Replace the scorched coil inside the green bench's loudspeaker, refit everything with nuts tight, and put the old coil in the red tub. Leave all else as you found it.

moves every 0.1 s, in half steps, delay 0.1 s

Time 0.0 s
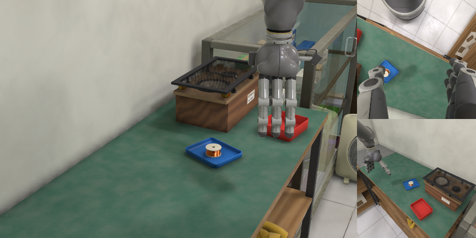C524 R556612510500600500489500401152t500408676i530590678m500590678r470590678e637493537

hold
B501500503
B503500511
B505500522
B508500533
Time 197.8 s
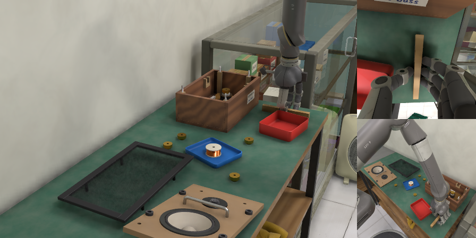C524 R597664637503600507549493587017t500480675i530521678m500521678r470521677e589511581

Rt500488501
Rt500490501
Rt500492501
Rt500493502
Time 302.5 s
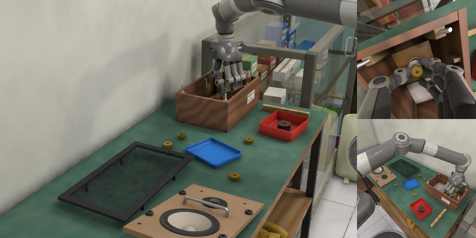C524 R544650659503600496562495422029t500475676i530518676m500527679r470518676e564550570

R499498498500392500500i500505501m500501500r500505501e504474500
R501498497500390500500i500505501m500499500r500505501
R501500497500392500500t500498500i500504501r500505501
R501500497500392500500i500503501r500504501
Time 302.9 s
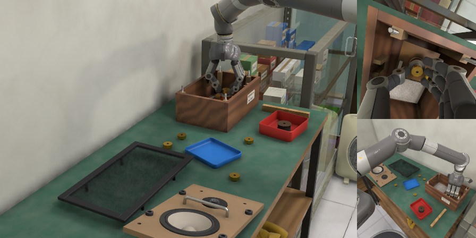C524 R544650658505600499599495488034t500472676i530524677m500529678r470523677e565544571

R503500496500392500500i500502501m500499500
R501498497500390500500
R502498499500392500500i500501500
R503498501500392500500
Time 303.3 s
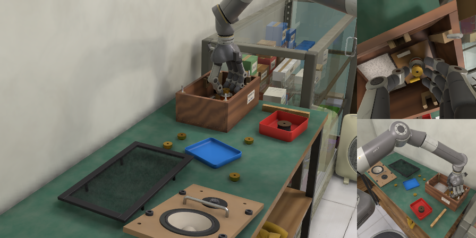C524 R544651658504600503576495565034t500470676i530527678m500528678r470527678e569535572

R502500499500392500500i500501500
R502500499500392500500
R504500498500390500500
R503498501500390500500
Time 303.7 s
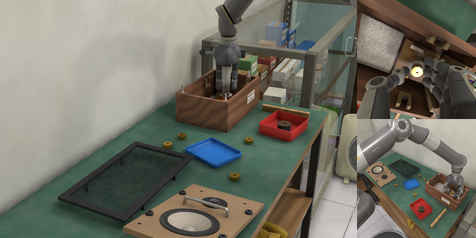C524 R544651658500600505503495600034t500470676i530527678m500528678r470527678e575527577

R503498501500392500500e535480531
R503500501500392500500
R501500502499392498500
R502498504499392498500
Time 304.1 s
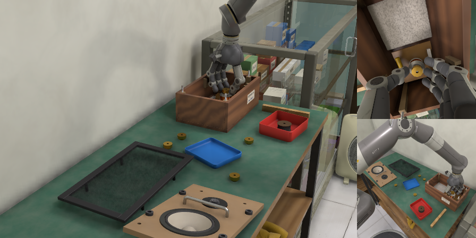C524 R545651658496600504428494569034t500470676i530527678m500528678r470527678e584522584

R501500502498392501500
R501500502498392501500
R500500504500390500500
R499500503500390500500
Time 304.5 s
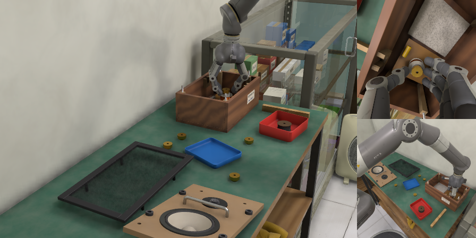C524 R545650658495600500400495493034t500470676i530527678m500528678r470527678e592522593

R498500501500392500500
R498500501500398500500
R498504501498422501500
R500506500498452501500
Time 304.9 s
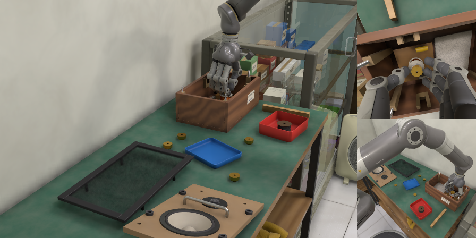C524 R545650659497600496437495422034t500470676i530527678m500528678r470527678e598524599

R500504500500478500500
hold
hold
hold
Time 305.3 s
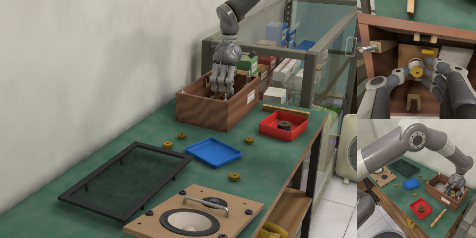C524 R545651659498600495456495410034t500470676i530527678m500528678r470527678e599526600

Rt500504500i500496500m500495500r500497500
Rt500505500i500495500r500496500
Rm500494500
Rt500505500i500495500m500499499r500496500
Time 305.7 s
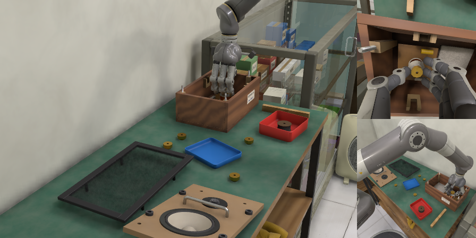C524 R545651659498600495456495410028t500473676i530524678m500525679r470524678e599526600

Rt500501500i500496500r500496500
Ri500501500m500498499r500500501
Rt500507498i500498499m500493499r500498500
Rt500516494i500494497m500489497r500494497
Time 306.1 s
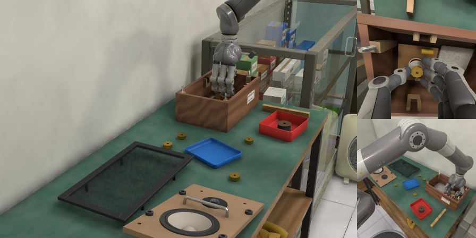C524 R545651659498600495456495410027t500475676i530521678m500525678r470522678e599526600

R500500500500506500500t500522491i500490496m500486496r500490496
R502498499500544500500r500492497e486494487
R500498496500582500500i500494498m500484495
R499498494500598500500i500497500m500482495r500497500
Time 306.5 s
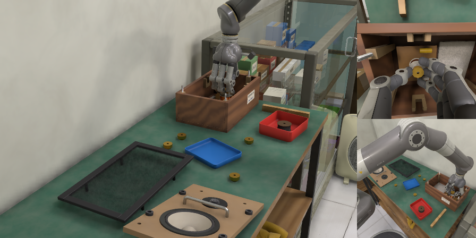C524 R545651659497600496437495423023t500480675i530512674m500526678r470513675e598525599

R499498494500604500500i500498500r500498500
R498498496500604500500t500517493
R497498495502604499500t500516494
R496498497502604499500t500515494r500501500
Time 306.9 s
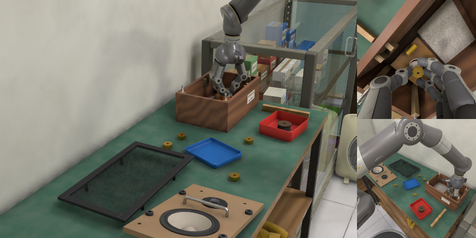C524 R546651658495600499401494489023t500480675i530510674m500526679r470511675e593523594

R496498497500604500500t500514495i500501501m500483495
R495498498500604500500t500513495
R496498500502604499500t500512496i500502501m500484496r500502501
R496498500502602499500t500512496m500485496
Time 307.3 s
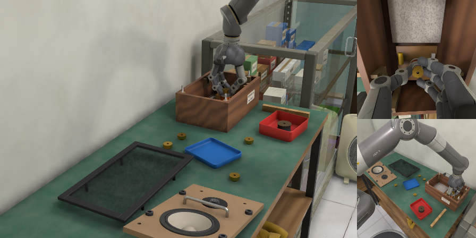C524 R545651658496600503422495562023t500479675i530511675m500525679r470512675e586522587

R496498500500602500500t500511496i500502501m500486496r500502501e456518460
R496498500500604500500t500511496r500502501
R496498502502604499500t500510497i500502501m500487497r500502501
R498498501502602499500t500509497
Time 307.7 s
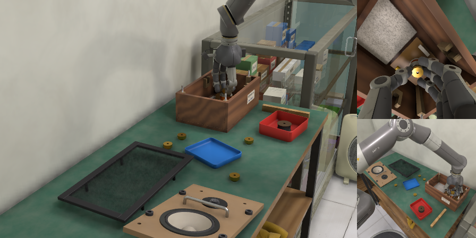C524 R545651657499600505488495599023t500479675i530513676m500525679r470514676e577526579

R499498503500602500500m500488496r500502500
R499500503500602500500t500508497i500502500m500490497r500502500
R499500503500602500500t500507497
R499500503500602500500t500506498i500502501m500490497r500502501
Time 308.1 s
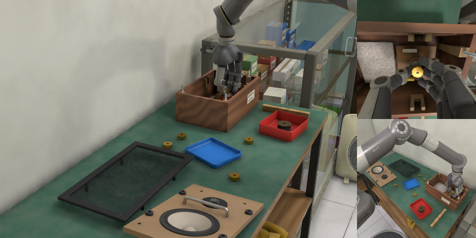C524 R544651658503600504561495579023t500478676i530514676m500525679r470516676e570533574

R499500503500602500500t500508497m500489496r500500501
R499498503500602500500t500511496i500499500m500488496r500499500
R501500502500602500500
R501500502500602500500i500498499r500498499
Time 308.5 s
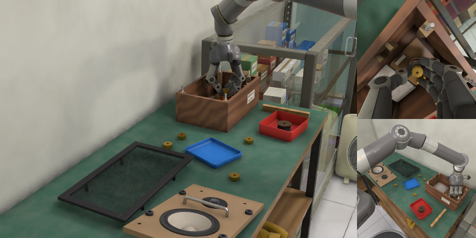C524 R544651658505600501599495513023t500478676i530515677m500524679r470516677e567541571

R503500501500596500500t500510497
R503500501500560500500e493524495
hold
Rt500509497m500488497
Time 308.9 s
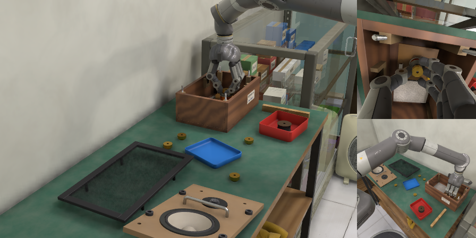C524 R544651658504600498591495458023t500478676i530514676m500524679r470515676e565547571

Rr500501500
R503498501500506500500t500508497m500489497
R503500501500536500500i500501501
R504500503500562500500
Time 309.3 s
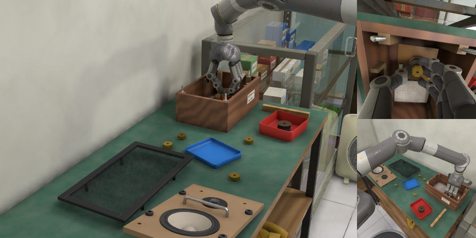C524 R544651658504600498589495454023t500478676i530514676m500524679r470516676e565548570

R503500501499546498500
hold
R502500499500504500500
hold
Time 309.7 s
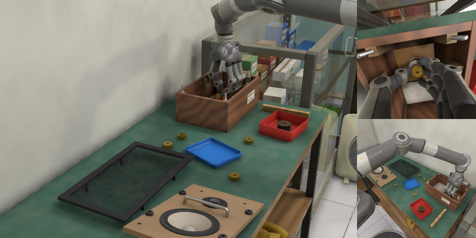C524 R544651659504600496574494433024t500478676i530515677m500525679r470516676e564550571

Rt500507498m500491498
Rt500502499m500497499
Rt500499500i500501500m500501500r500501500
R503500501t500498500i500503500m500502500r500502500
Rt500497500i500504500m500503500r500504500
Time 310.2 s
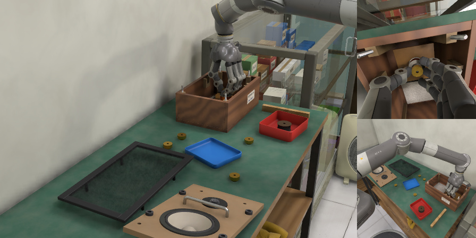C524 R544651658504600496574495432026t500477676i530515677m500526679r470516676e564550570

Rt500496500i500505500m500504500r500505500
Rt500494500i500509501m500503499r500508501
Ri500508501m500500499r500507502
Rt500498500r500506502
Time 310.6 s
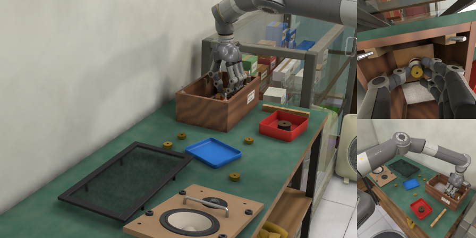C524 R544651659504600496573495432034t500472676i530521677m500529679r470521676e564550571

hold
Ri500502500r500502500
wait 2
R500474500t500503499i500499500m500498499r500499500
R500448500t500508498i500496500m500495499r500496500
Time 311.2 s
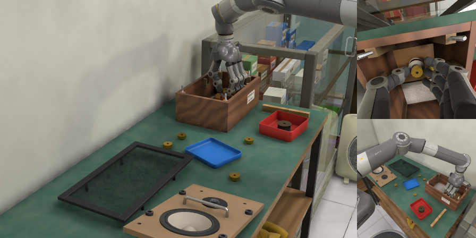C524 R544651659504600496573495432035t500470676i530527678m500528679r470527678e564550571

R500434500t500503499i500499500m500498499r500499500
R502436499500498500500t500508498i500496499m500496499r500496499
R505434497500484500500t500498501i500501500m500500501r500501500
R517432493499466498500
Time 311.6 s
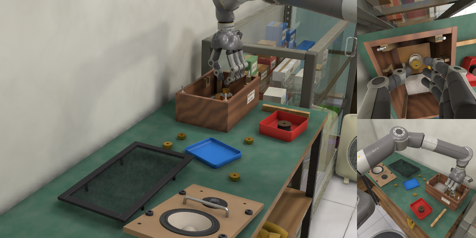C524 R544639659504600497574495433027t500475675i530525678m500525677r470525678e565542569

R547446482499442498500m500501501
R574464469499424498500
R588486461499424498500
R595504460499430498500t500499500e522434472
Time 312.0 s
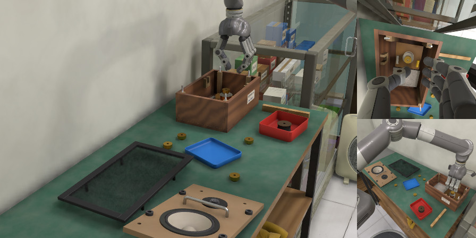C524 R554627655505600499595495468029t500473676i530526678m500525678r470525678e568527564

R595518462498436496500
R594524463500438496500
R591530462501436497500
R589536463499434498500
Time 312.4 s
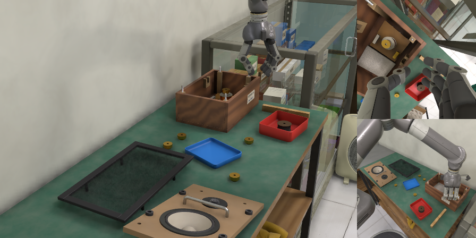C524 R574630646506600502598494518030t500473676i530526678m500525678r470526678e574513559

R582550467499432498500
R571564471499430498500
R552570479501434497500
R534568486502442499500
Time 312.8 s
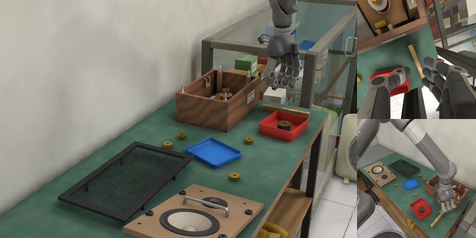C524 R592641639505600504576493565030t500472676i530526678m500525678r470526678e583504565

R517554493500458500500
R507538496500474500500
R502520499500488500500
hold
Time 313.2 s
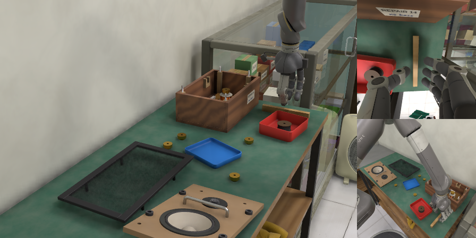C524 R597653637504600507550492586030t500472676i530526678m500525678r470526678e588505574

hold
hold
hold
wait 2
R500518500
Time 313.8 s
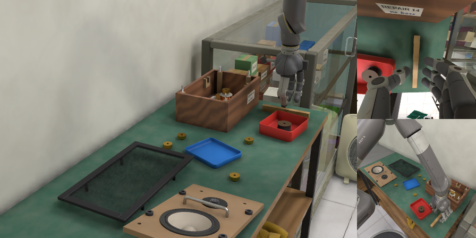C524 R597654637504600506549492587030t500472676i530526678m500525678r470526678e588506574

R500536500502500499500
R501538502
R500530500
R499526498
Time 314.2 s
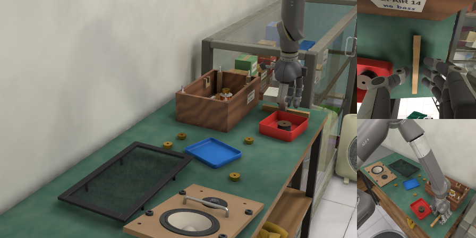C524 R597660638504600507549492587030t500472676i530526678m500525678r470526678e587509577

R500522500
hold
hold
hold
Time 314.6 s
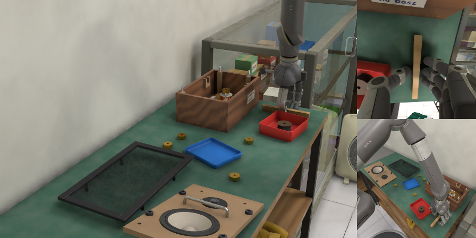C524 R597664637504600507549492587029t500473676i530526678m500525678r470526678e587512580

R500502500
Rt500504500i500496500m500495499r500496500
Rt500511500i500489500m500489499r500489500
Rt500505500i500496500m500496499r500496500
Rt500505498i500498499m500497499r500498499
Rt500511496i500495498m500494498r500495498
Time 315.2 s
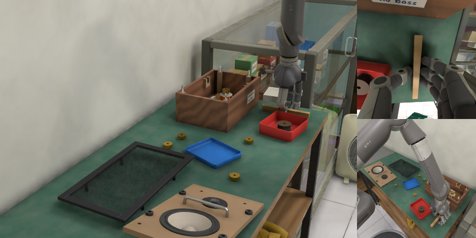C524 R597664637504600507549492587016t500479676i530519678m500518678r470519678e587512580

Rt500518493i500491497m500490497r500491497
Ri500491497m500490497r500491497
Ri500492498m500490497
R500498500r500492498
R500484500
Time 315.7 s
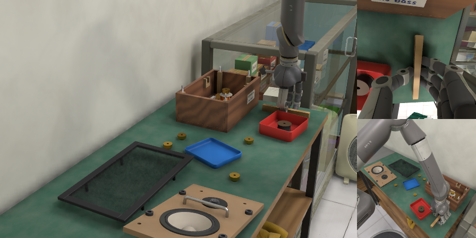C524 R597664637504600507549492587011t500483674i530517677m500517677r470517677e587512580

R500468500
R499462498
R502464499
R502470499
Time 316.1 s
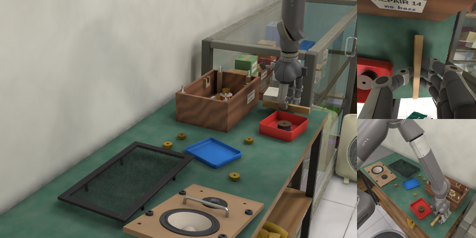C524 R597659637504600507549491587011t500483674i530517677m500517677r470517677e587508577

R500476500
R500488500
hold
hold
